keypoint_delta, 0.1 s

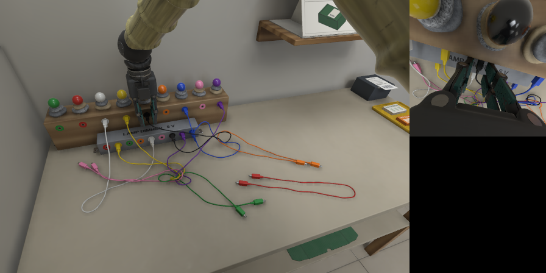R -172 447 602, 1 100 -1, 95 -1 31, 28. Base. Camera 1351, 2 66 75, 100 -4 0

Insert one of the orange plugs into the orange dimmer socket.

R501494497500501501500501501 B500500500
